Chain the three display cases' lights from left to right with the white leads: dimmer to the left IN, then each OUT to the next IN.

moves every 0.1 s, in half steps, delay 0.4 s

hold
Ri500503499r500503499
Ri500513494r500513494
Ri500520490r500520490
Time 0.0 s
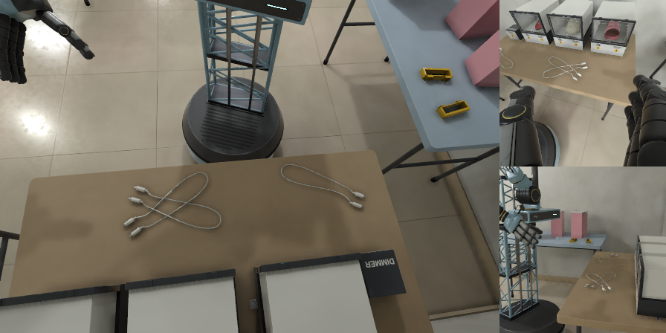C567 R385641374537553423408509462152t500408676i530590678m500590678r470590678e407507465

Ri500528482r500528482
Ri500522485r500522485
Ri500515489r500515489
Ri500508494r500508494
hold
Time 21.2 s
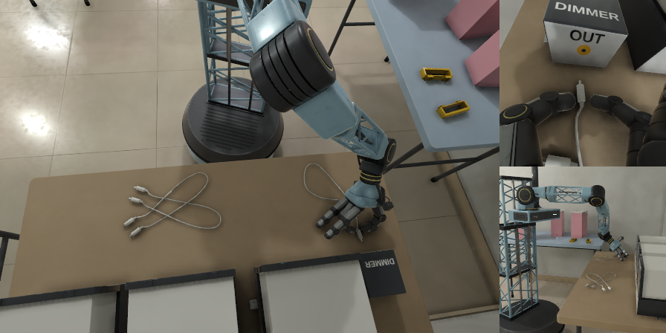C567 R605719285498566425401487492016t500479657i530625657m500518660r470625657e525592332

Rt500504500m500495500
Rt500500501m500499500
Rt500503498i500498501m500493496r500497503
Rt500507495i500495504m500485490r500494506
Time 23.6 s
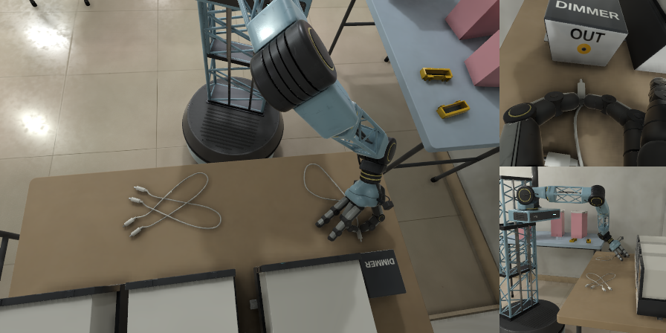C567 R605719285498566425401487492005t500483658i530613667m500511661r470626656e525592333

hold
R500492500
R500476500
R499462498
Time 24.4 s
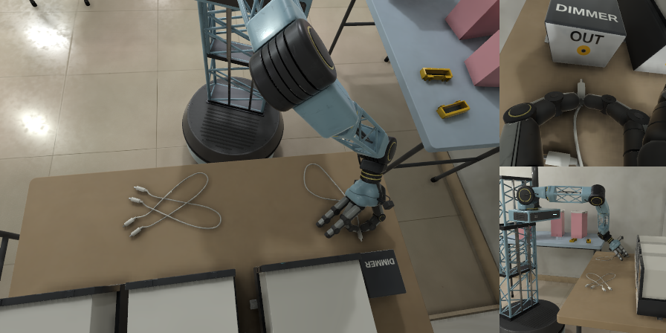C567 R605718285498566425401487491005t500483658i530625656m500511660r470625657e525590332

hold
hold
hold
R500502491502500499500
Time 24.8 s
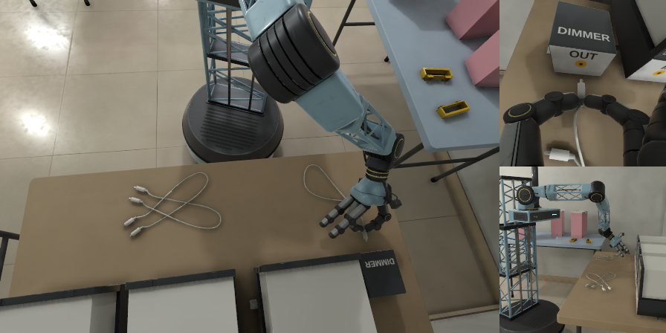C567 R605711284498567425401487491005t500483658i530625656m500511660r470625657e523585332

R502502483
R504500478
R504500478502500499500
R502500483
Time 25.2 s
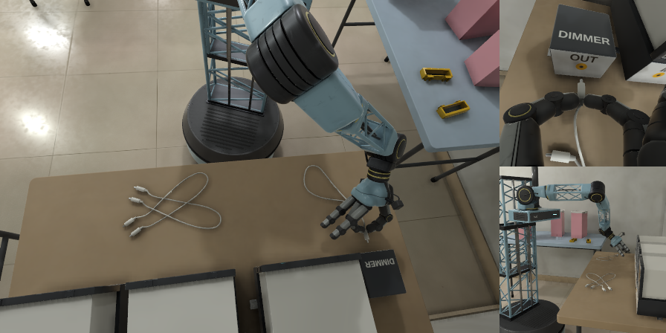C567 R605710283498567425401487491005t500483658i530625656m500511660r470625657e523585332

R502500486
R502500490
R500500491
R499500494
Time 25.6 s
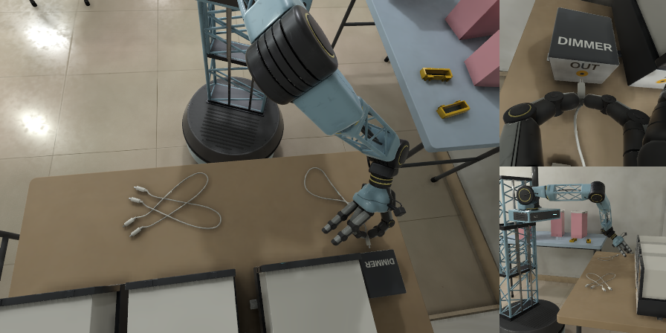C567 R606710278498568426401487491005t500483658i530625656m500511660r470625657e523585332

R498500492
R498500492
R497498490
R499498489
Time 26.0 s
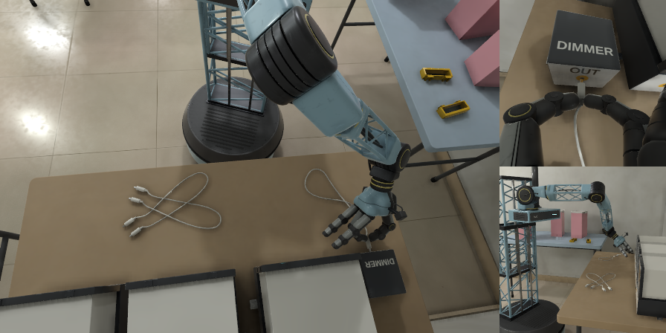C567 R606710276498568426401487491005t500483658i530625656m500511660r470625657e523585332

R498498488
R497500486
R499500485
R500498482
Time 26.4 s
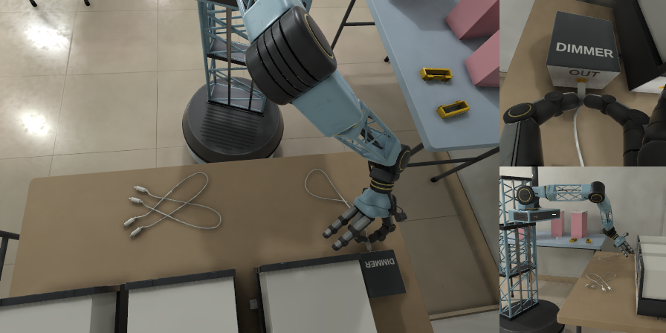C567 R606710276498568427401487491005t500483658i530625656m500511660r470625657e523585332

R499498480
R499498480
R498500483
hold
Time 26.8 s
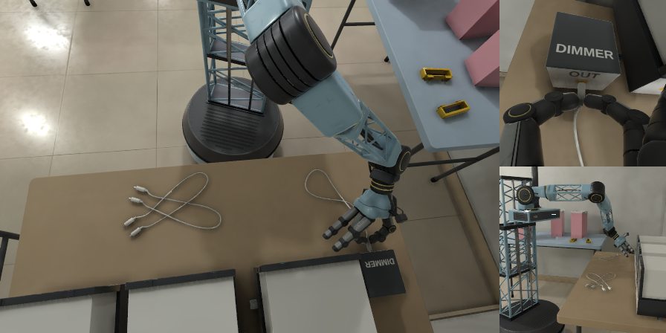C567 R607711275498568427401487491005t500483658i530625656m500511660r470625657e523586332

hold
R498498496
R497498504
R498498505
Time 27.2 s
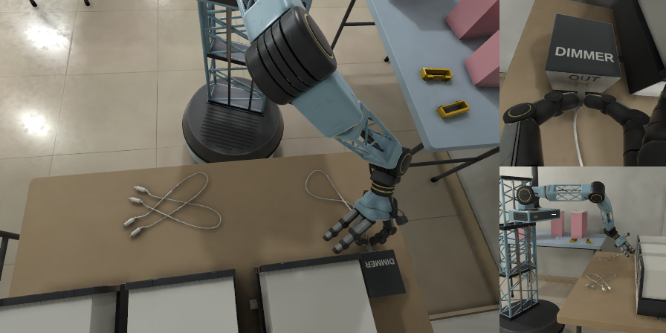C567 R607710274498568427401487491005t500483658i530625656m500511660r470625657e523586332

R498498505500502500500
hold
hold
Rt500507496m500489494
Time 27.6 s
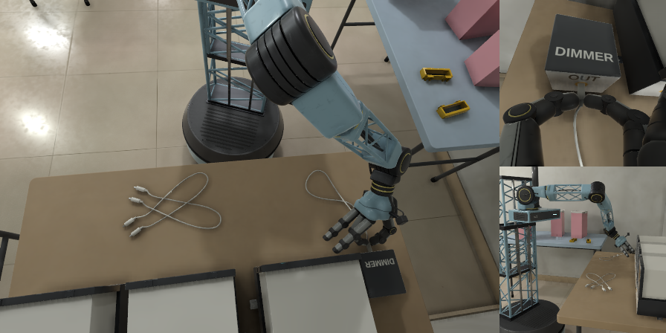C567 R606710274498568426401487491005t500483658i530625656m500511661r470625657e523585332

Rt500499500i500501500m500499500
Rm500501500
R499500503t500499500
Rt500498500m500502500
Rt500497500m500505500
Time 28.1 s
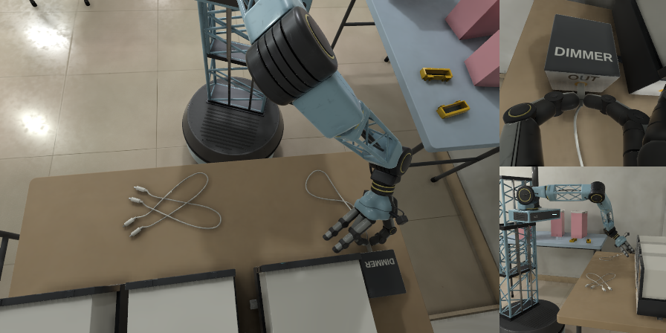C567 R606710274497568426401487492005t500483659i530625656m500511661r470625657e523586332

Rt500494500i500499501m500508500
Rt500494499m500509499
Rt500496499
hold
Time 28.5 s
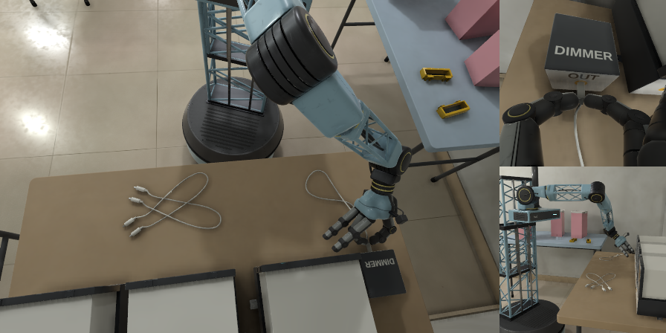C567 R606710274497568427401487492007t500482658i530626656m500512661r470625657e523586332

hold
hold
hold
hold
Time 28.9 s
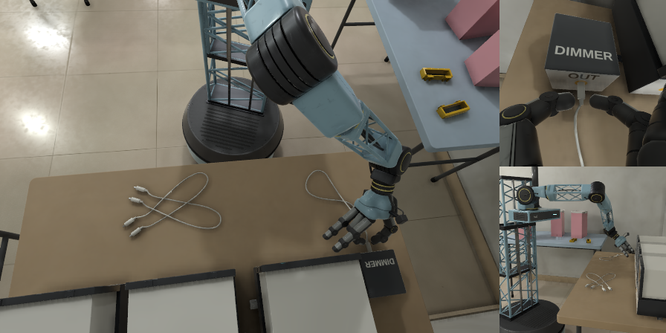C567 R606710274497568427401487492021t500476658i530625657m500521660r470625657e523586332

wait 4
R498490510
R497470524
R494460532497496499500
R493462531493492499500
R493476526487486500500
R493484522481478499500
R491488521478474496500
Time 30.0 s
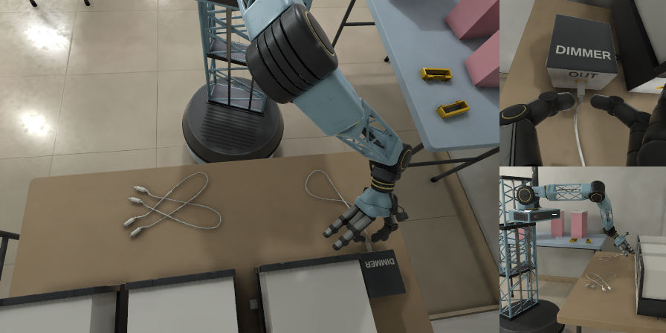C567 R606708277498568427401487492022t500476657i530625657m500522660r470625657e523583332

R489490522476472492500
R490494523476470492500
R488498524477470491500
R486498525479468491500
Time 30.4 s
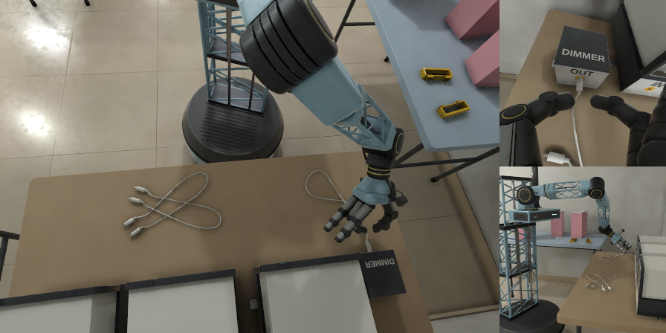C567 R605702282506561421402487483022t500476657i530625657m500522660r470625657e520578332

R483502527481468490500
R483504527484466490500
R483506527486466491500
R480506526489464492500
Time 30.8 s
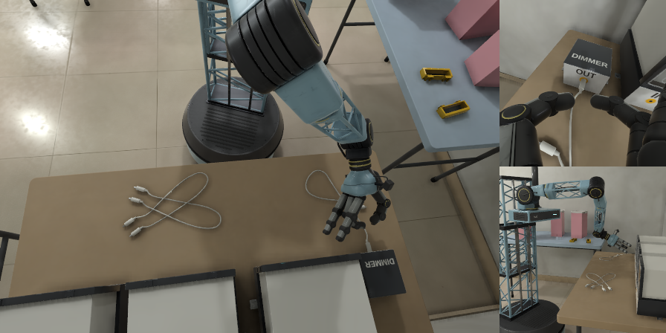C567 R603700287525547415407487465022t500476657i530625657m500522660r470625657e514578331

R479510529493462495500
R478512527499460498500
R477512525504462503500
R479512525506462508500
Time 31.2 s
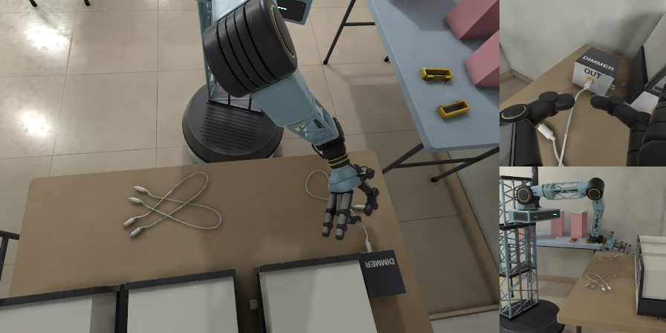C567 R600700293549534420418487444022t500476657i530625657m500522660r470625657e503581330

R479514525511464512500
R482512521513466516500
R481512519513468520500
R484510517512470523500
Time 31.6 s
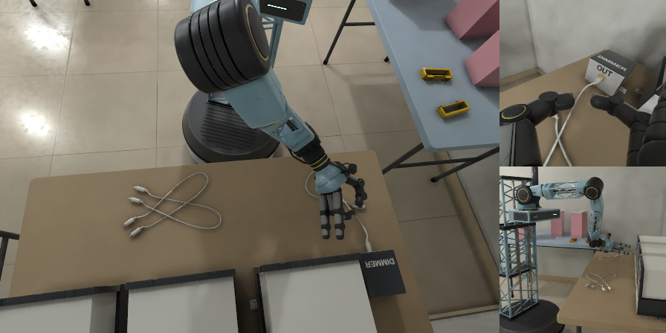C567 R597702298567533433433487427022t500476657i530625657m500522660r470625657e495579330

R487510518511472526500
R487508518509474527500
R490506515508478525500
R490506512506482520500
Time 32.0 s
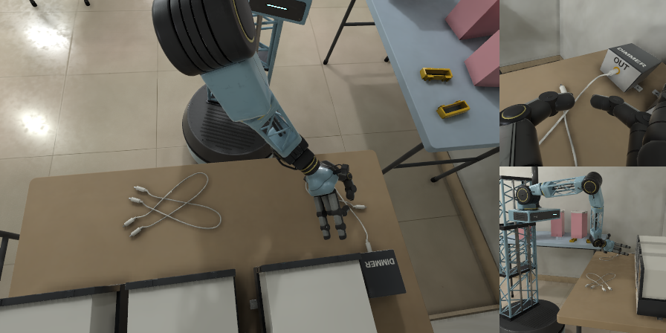C567 R593705304576545453454487412022t500476657i530625657m500522660r470625657e490570332

R493504508506486515500
R496502505503492510500
R498500501
R501500502501498502500
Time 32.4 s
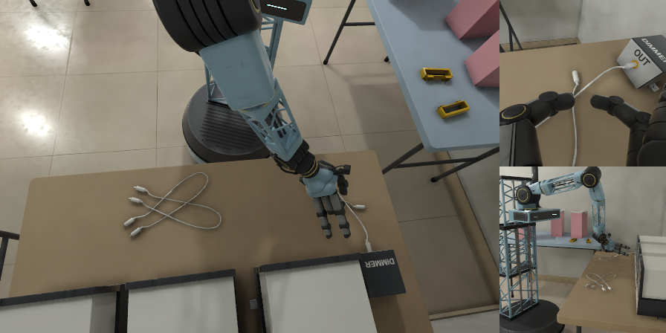C567 R591707308574560470472487405022t500476657i530625657m500522660r470625657e492560334

R500500500
hold
hold
R523506492500504500500
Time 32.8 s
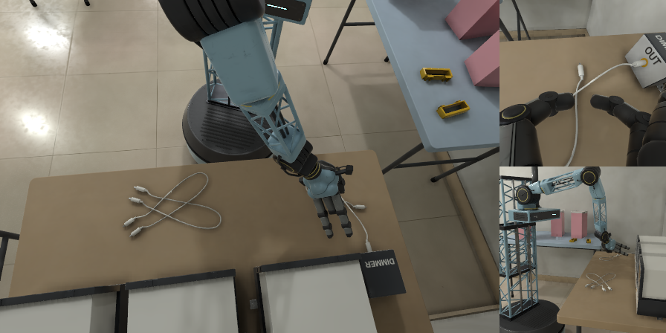C567 R590708309571566476479487403022t500476657i530625657m500522660r470625657e492558334

R547512487500506500500
R566518484498506501500
R563518483498506501500
R553522486
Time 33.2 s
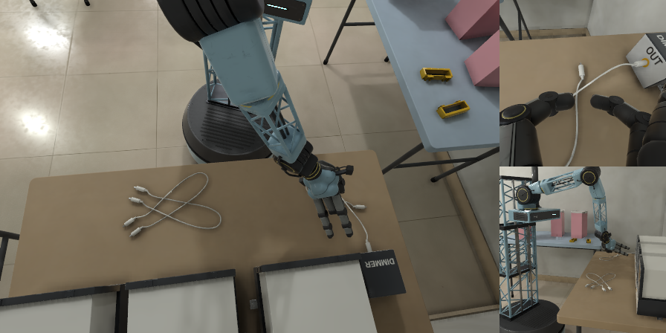C567 R590708309571566477480487403022t500476657i530625657m500522660r470625657e492558334

R540526490e548524497
R524530494500502500500
R512528496
R502526499
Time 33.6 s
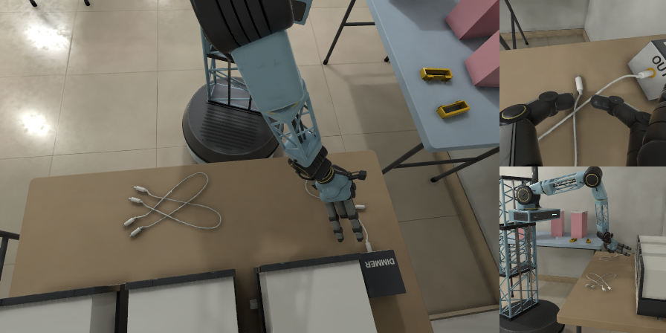C567 R602712306570566474476487404022t500476657i530625657m500522660r470625657e506563333

R499516498
R498510501
Rt500500501
Rt500500501
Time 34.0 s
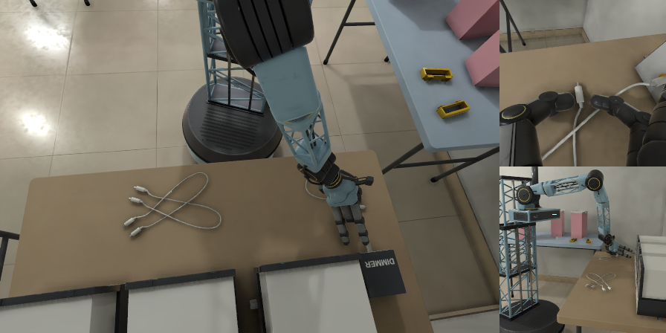C567 R607717305570566473475488404022t500476657i530625657m500522660r470625657e510567333

hold
Rt500502501m500498500
R498504501t500504501m500495500
hold
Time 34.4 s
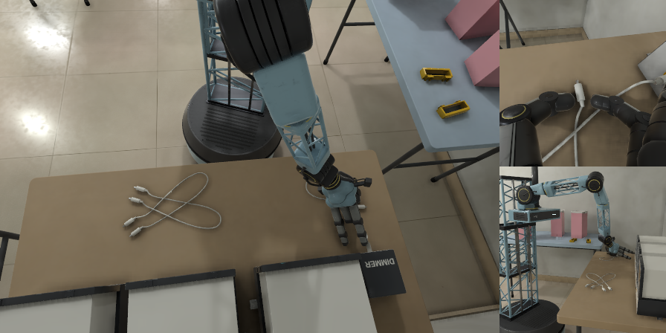C567 R607719304570566473475487404022t500476657i530625657m500522660r470625657e510569332

Rt500504500m500495500
Rt500503500m500495500
Rt500503500m500495500
Rt500503501m500495500
Rt500503501m500495500
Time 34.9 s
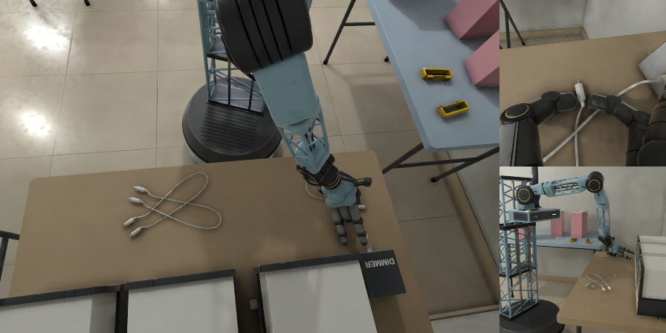C567 R607719305570566473475487404015t500480657i530625657m500518660r470625657e510569332

Rt500503501m500495500
Rt500501499m500496498
Rt500507496i500497503m500488492r500497503
Rt500512493i500493506m500480487r500493506
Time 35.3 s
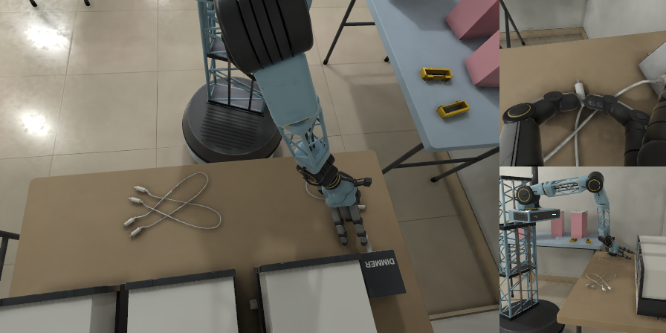C567 R607719304570566473475487404007t500483657i530625657m500513660r470625657e510569332

R500504500t500513493i500491508m500478486r500491508
Ri500492507
Rt500514492i500492506r500491507
Ri500492506r500489508
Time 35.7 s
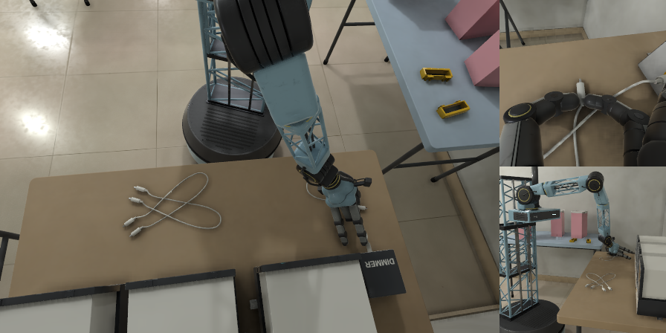C567 R607719304570566473475487404005t500483658i530623658m500512661r470624658e510569332

Rr500489508
Ri500494504m500478486
hold
Ri500507494r500505496
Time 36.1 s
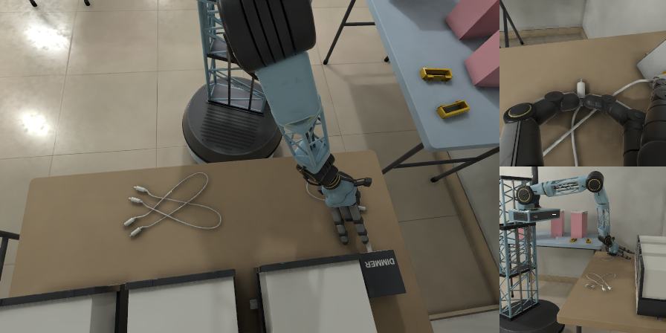C567 R606719304569566472474486404005t500483659i530613667m500511661r470618663e512568333

Ri500511491r500508494
Ri500511491
Ri500503498r500509492
Ri500498502r500503497
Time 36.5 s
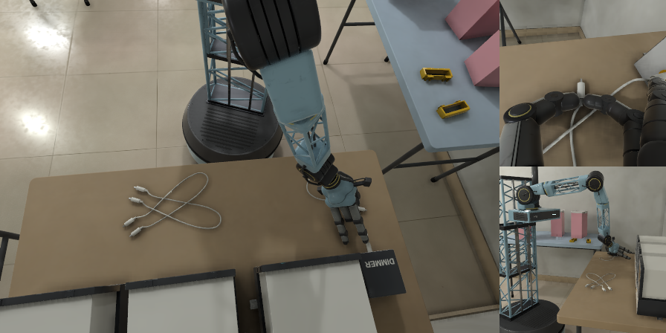C567 R606719303569566470474485405005t500483659i530610669m500511661r470615665e513567333

Rr500498502
Ri500499501
hold
hold
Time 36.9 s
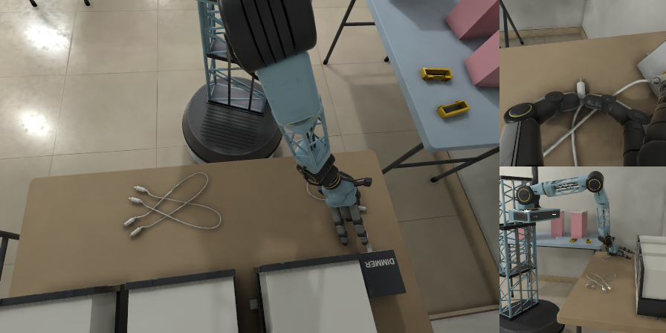C567 R607719304569566472475487404005t500484658i530619662m500512661r470625657e511568332

hold
R499488503
R499470503500502500500
R498452501500514500500
R493446499500526500500
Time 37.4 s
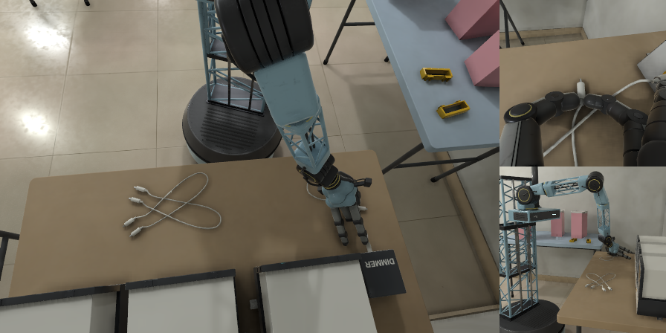C567 R607719304570566473475487404005t500484659i530618663m500512661r470623659e511569332

R478450493500534500500
R460458485500536500500
R446470479498538501500
R441482477498540501500e533464519
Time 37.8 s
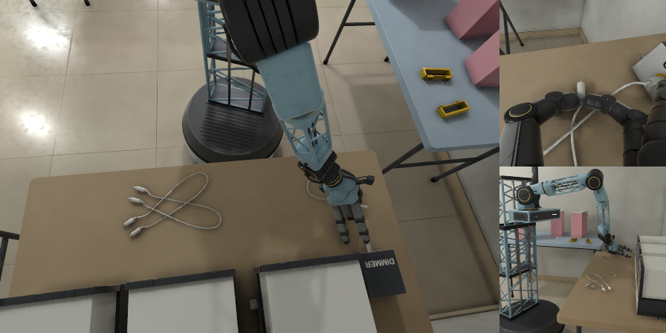C567 R606713304568566469469487406004t500483659i530618663m500511661r470621660e515559335

R441492477498540501500e532478515
R440496475501540502500e524482512
R439498473501540502500e523490509
R440500475498540501500e522494507
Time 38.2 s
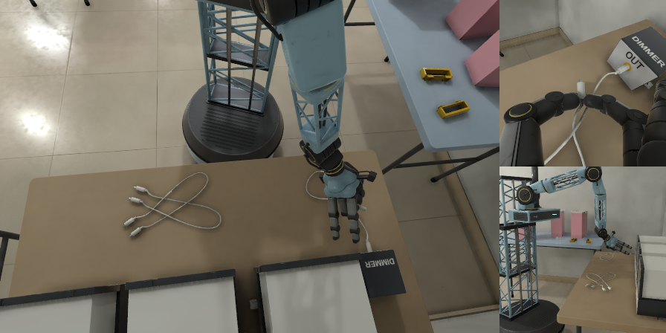C567 R597705301558566452446487417004t500483659i530618663m500511661r470621660e520549339

R441504477498540501500e521498505
R440504475500540500500e521502505
R439504473501540502500e518500504
R440504472499540503500e518502504
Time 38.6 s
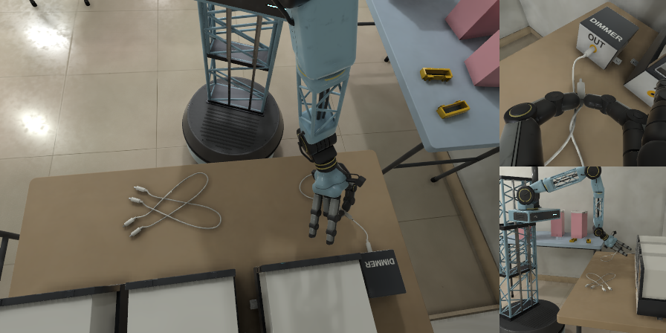C567 R586704296544567440427488432004t500483659i530618663m500511661r470621660e523547341

R445508468499540503500e519510501
R449512463498538501500e523512501
R464516460500536500500e527518500
R480518461500532500500
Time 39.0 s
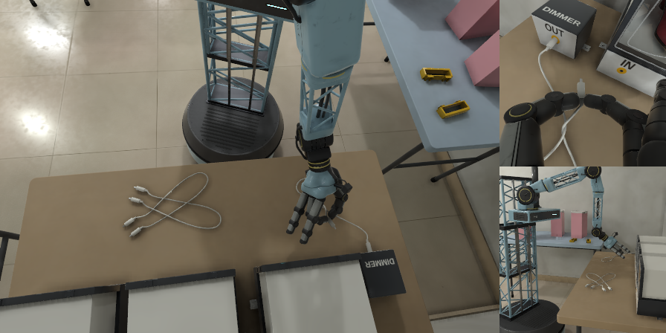C567 R573705291526567431412488455004t500483659i530618663m500511661r470621661e526547341

R494518467501524502500
R499516476501518502500
hold
R503502496
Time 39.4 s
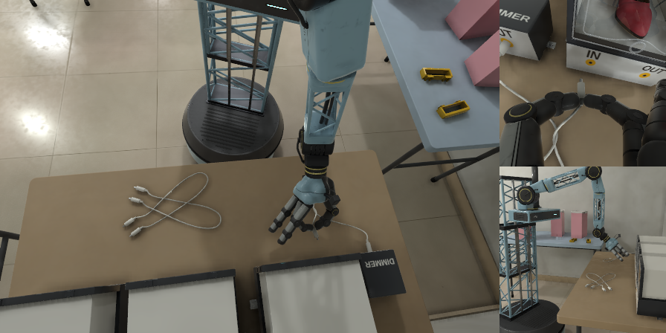C567 R563707283507567426403488480004t500483659i530618663m500511661r470621660e529549341

hold
R500500500
R499500498
R501498493
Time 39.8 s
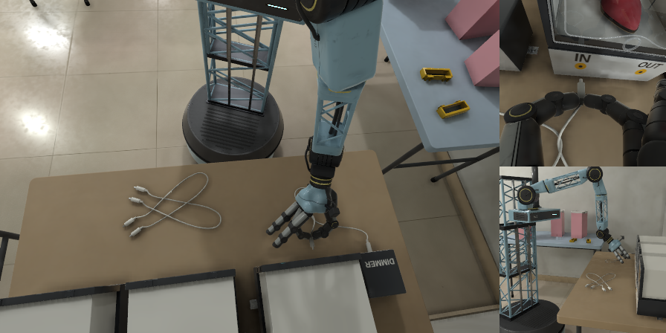C567 R562710278497567426401487493004t500483659i530618663m500511661r470621660e533553341

R505500484500502500500
R507500478
R505500479501502502500
R502498483
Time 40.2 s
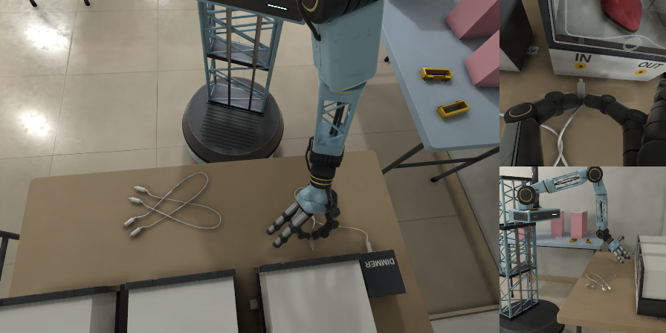C567 R562710278497567426401487493004t500483659i530618663m500511661r470621660e533553341

R502498486
R500500491
R500500491
R501500493
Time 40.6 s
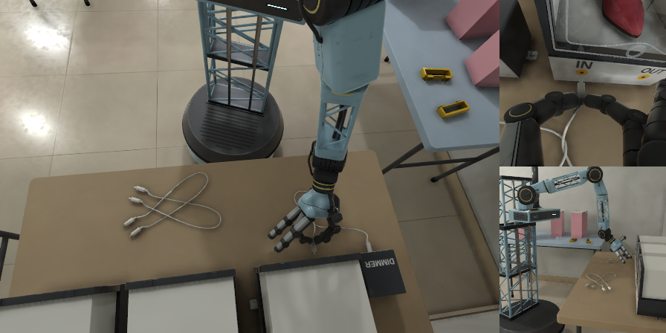C567 R563711274496568426401487494004t500483659i530618663m500511661r470621660e534553341

R501500493
R498500492
R497498490
R497498490
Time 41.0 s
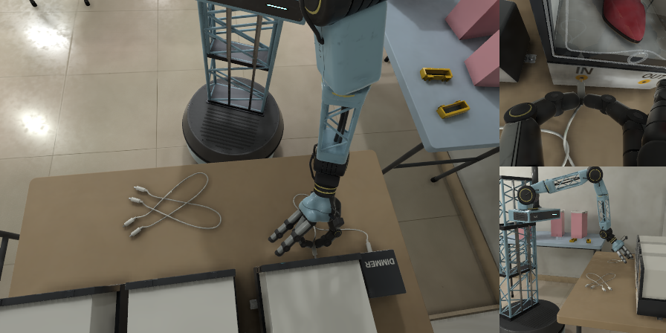C567 R563710272495568426401486494004t500483659i530618663m500511661r470621660e535554341

R498498488
R499498485
R499498485
R498498483
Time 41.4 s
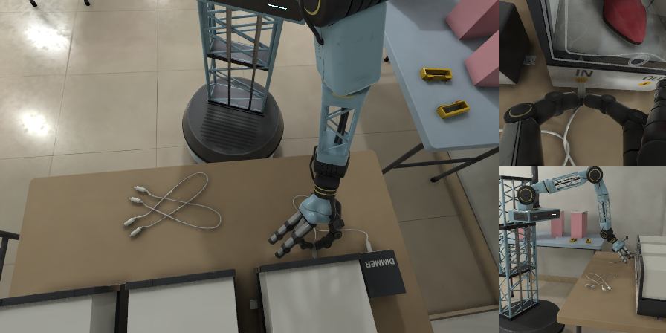C567 R563711271495568427401486494004t500483659i530618663m500511661r470621660e534554341

R500500482
R499500480
R500500482
R499496485
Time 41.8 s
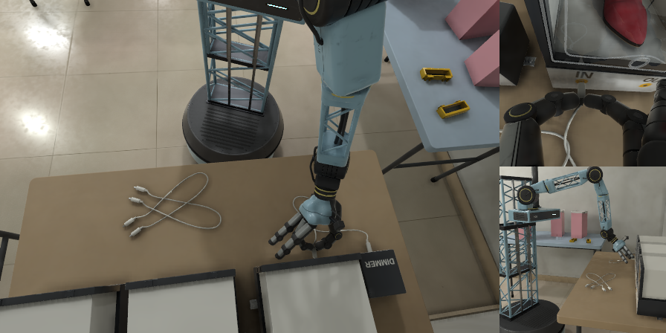C567 R563710270495568427401486493005t500483659i530618663m500511661r470621660e534554341

hold
hold
R499498494
R499498503
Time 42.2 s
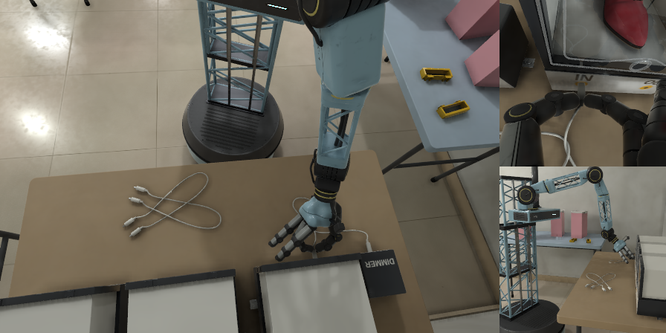C567 R563711269495568427401486493005t500483659i530618663m500511661r470621660e534554341

R497498504
R499498503
hold
R499498503
Rt500511493i500502499m500483489
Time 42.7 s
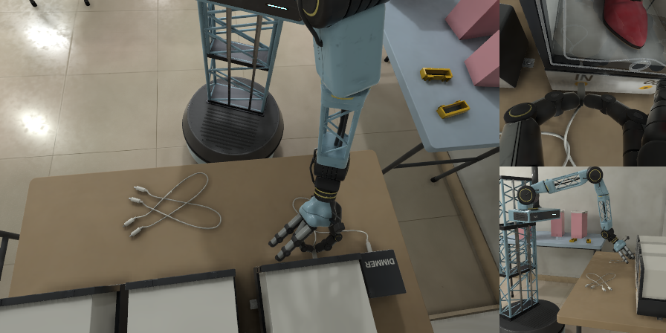C567 R563711269495568426401486493004t500483659i530618663m500511661r470621660e534554341

Rt500504498i500501500m500494497
Rt500499500i500499500m500501500
Ri500499501
Rt500499500
Rt500498500m500502500
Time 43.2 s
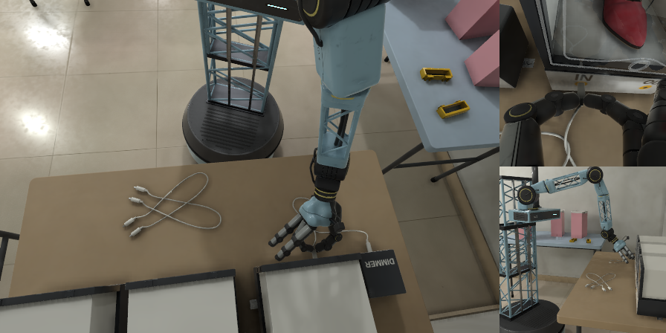C567 R563710269495568426401486494004t500483659i530619662m500511662r470621660e534554341

Rt500496499i500502498m500505499r500502499
Rt500494499i500504496m500508499r500503498
Rt500493499i500505496m500509499r500503497
Rt500496500
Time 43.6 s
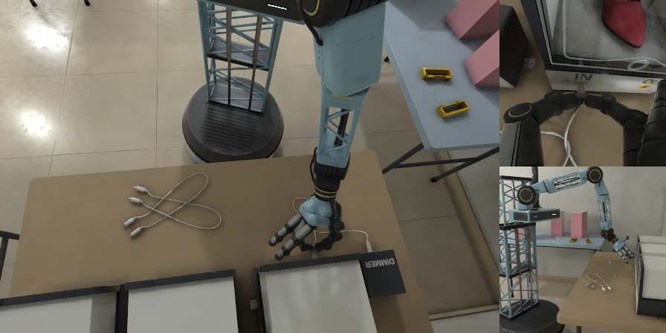C567 R563710269495568426401486494006t500483659i530619662m500512662r470621660e534554341

Ri500508493
Ri500505496m500501500
Rr500501499
Rt500501500
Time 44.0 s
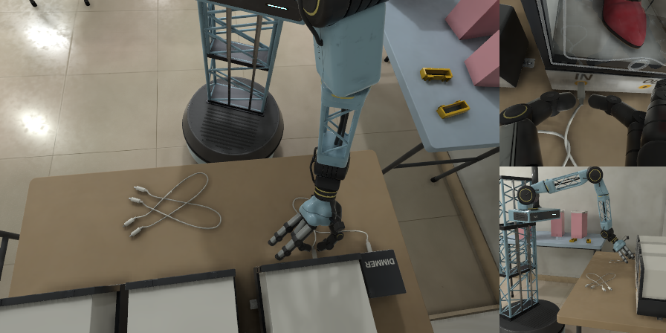C567 R563710269495568426401486494021t500476658i530620661m500521660r470623658e534554341

hold
hold
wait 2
R499496503
R498480517
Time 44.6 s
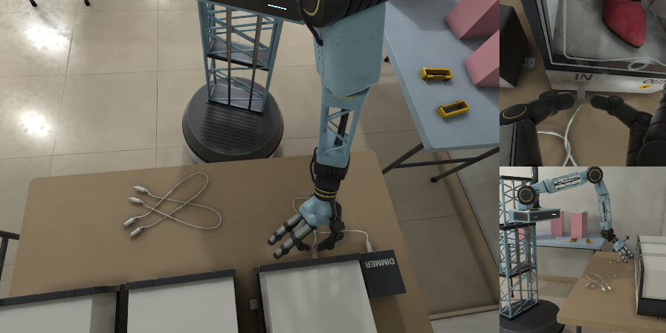C567 R563710269495568426401486494022t500476658i530624657m500522660r470625657e534554341

R494460532500502500500
R490450541500510500500
R484452542500520500500
R466462543500530500500
R447468541500536500500
R433478535500540500500
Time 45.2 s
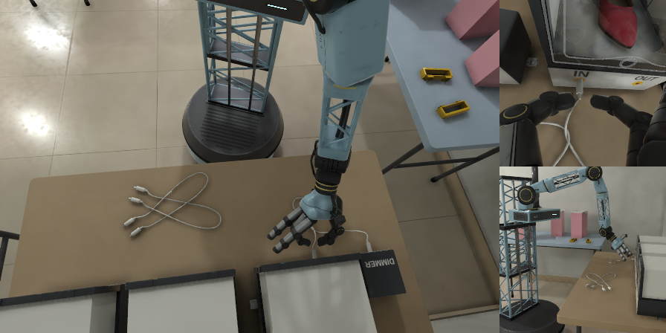C567 R562705274495567426401486495022t500476658i530624657m500522660r470625657e534550342

R427490529500542500500
R424500524498542501500
R421504521499542503500e499504498
R419506518501542502500
